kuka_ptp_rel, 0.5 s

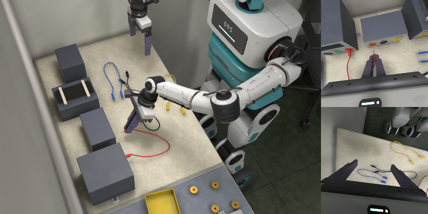R joints -27 128 18 126 111 -61 45, 354 -308 176, 0 0 -100, 0 100 0, 128. L joints 92 11 -113 84 -114 59 76, 576 4 68, 44 -6 -89, -15 -99 0, 10. Torso joints 388. Base. Camera 887 764 1354, -30 -50 -81, -87 50 2

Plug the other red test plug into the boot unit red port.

R: PTP_REL {A1 0.05, A2 -0.07, A3 -0.06, A4 0.02, A5 -0.03, A6 -0.01, A7 -0.03}
L: PTP_REL {A1 -2.34, A2 -3.50, A3 0.21, A4 -8.04, A5 0.46, A6 -0.70, A7 -1.30}
L: GRIP(0.0)
